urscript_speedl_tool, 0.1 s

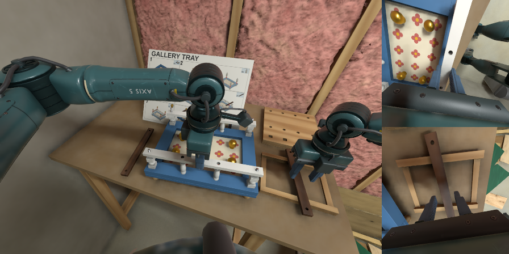R 325 427 274, 0 100 1, 98 0 -21, 42. L 26 347 268, 0 100 0, -22 0 -98, 21. Base. Head 7 41. Camera 481, 0 66 75, 100 0 0

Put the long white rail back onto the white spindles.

speedl(in_tool([0.000, 0.000, 0.000, 0.00, 0.00, 0.00]), a=5) # right
rq_move(157) # right
speedl(in_tool([0.000, 0.000, 0.022, 0.00, 0.00, 0.00]), a=5) # left
rq_move(228) # left
set_base([0.000, 0.000, 0.00])
set_head([0.00, 0.00])
